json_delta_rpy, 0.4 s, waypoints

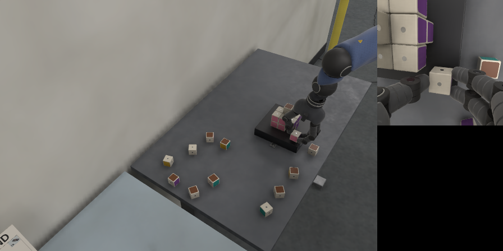R 658 -271 82, 21 4 -98, -96 -20 -21, 28, tips 0 -26 176, 15 25 178, -15 25 178. Base. Camera 199 557 1013, 59 -41 -70, -64 -77 -8

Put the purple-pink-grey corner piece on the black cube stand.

{"arm": {"position": {"x": 4.3, "y": -3.9, "z": -9.4}, "rotation": {"roll": 0.5, "pitch": 1.0, "yaw": 0.5}, "grip": 0.09, "thumb": {"thumb_x": 0.0, "thumb_y": 6.0, "thumb_z": -1.4}, "index": {"index_x": 0.0, "index_y": -6.0, "index_z": -1.8}, "middle": {"middle_x": 0.0, "middle_y": -6.8, "middle_z": -1.9}}, "base": {"forward": -0.1, "left": -0.1, "turn_left": 0.0}}
